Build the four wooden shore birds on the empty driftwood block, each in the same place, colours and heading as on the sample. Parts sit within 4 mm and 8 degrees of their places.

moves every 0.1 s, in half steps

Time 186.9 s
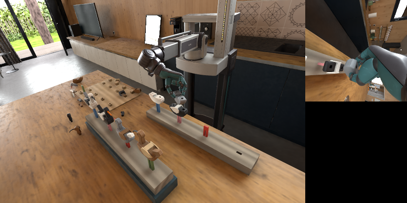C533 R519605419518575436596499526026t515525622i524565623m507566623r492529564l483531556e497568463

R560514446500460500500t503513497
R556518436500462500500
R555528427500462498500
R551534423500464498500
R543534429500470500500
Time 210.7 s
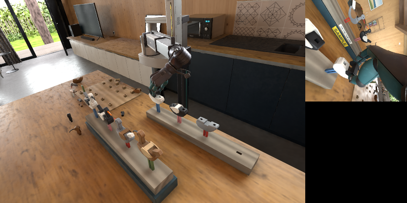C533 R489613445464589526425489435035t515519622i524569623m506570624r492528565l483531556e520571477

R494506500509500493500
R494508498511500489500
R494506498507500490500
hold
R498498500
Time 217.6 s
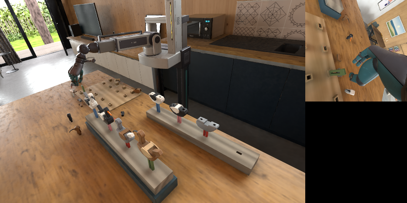C533 R349619516473596507479501402031t515525622i524570623m506570623r492531578l482532570e388571555

R411532546500490498500
R411536544500488498500
R415534542500490498500
R423532539500490498500
R436528532500492498500
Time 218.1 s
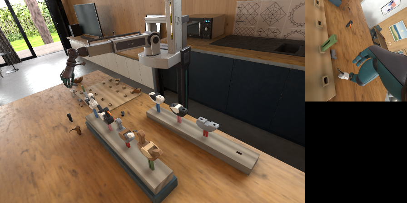C533 R327628528475597504489501401031t515525622i524570623m506570623r492531578l482532570e363578565

R459528519502496498500
R477528511502498500500
R492518503
hold
R500500500
hold
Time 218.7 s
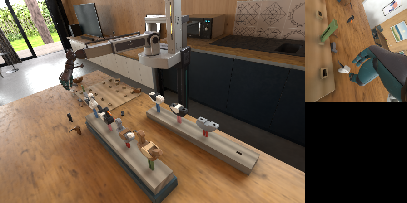C533 R323633530475597504491501400031t515525622i524570623m506570623r492531578l482532570e356583567

hold
hold
R500500498
R502500498
hold
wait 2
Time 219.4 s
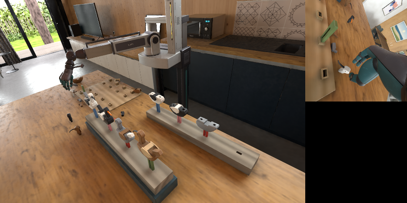C533 R323633530475597504490502400031t515525622i524570623m506570623r492531578l482532570e357583567

R498518500498498500500
R498534500
R498534500498500498500
R498526500
R500522500
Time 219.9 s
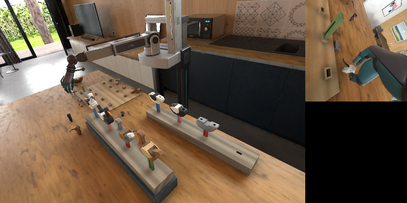C533 R323639530476597502491500400031t515525622i524570623m506570623r492531578l482532570e356589568

R500518500
R500510498
hold
hold
hold
R498500502
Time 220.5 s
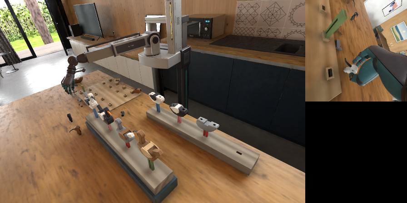C533 R323642530476597502491500400031t515525622i524570623m506570623r492531578l482532570e356591567

R498498502500500502500
R500498502
R500500500
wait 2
Rt500502500i500499500m500498500
Rt500505500i500496500m500494500
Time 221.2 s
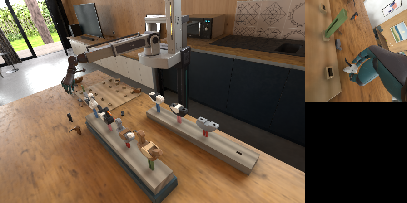C533 R323642530475597502491500400029t515526622i524570623m506569623r492531578l482532570e357591568

Ri500496500
Rt500504500i500496500m500494500
Rt500504500i500496500m500494500
Rt500504500i500496500m500494500
Rt500504500i500495500m500494500
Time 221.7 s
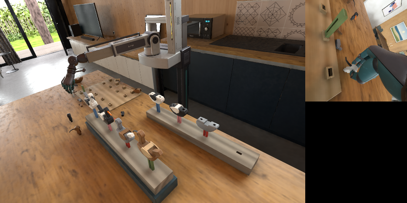C533 R323642530475597502491500400016t515531622i524563623m506561624r492531578l482532570e357591568

Rt500499500i500495499m500499499
Ri500495499
Rt500506498i500499500m500496498l501500500
Rt501513496i499499500m500493498r500499497l501500498
Rt502517495i499497499m500491497r500499496l502499496
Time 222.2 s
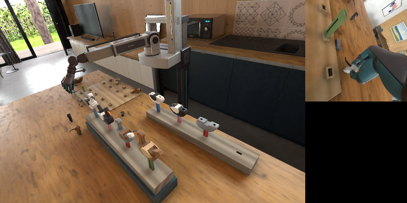C533 R323642530475597502491500400014t515531622i524562623m506560623r492531577l482532569e357591568

Rt501514496i499495499r500499496
R500498500t501512497r500499496l502499496
R500490500t500511497m499492497r500499496l501499496
R498480500t500510497r500499496l501499496
R498468500i500497499r500499496l501499496
